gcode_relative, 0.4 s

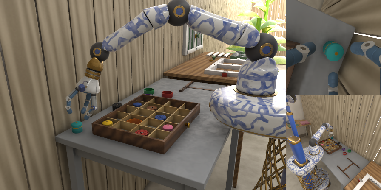R 730 186 89, 31 23 -92, 89 -41 19, 60, tips 0 -38 147, 33 19 146, -33 19 147. Base. Camera 278 988 458, 22 -92 -32, -97 -23 -2

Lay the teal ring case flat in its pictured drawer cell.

G91 G1 X28.4 Y5.3 Z-16.8 A0.3 B-0.2 C2.2 S61.2
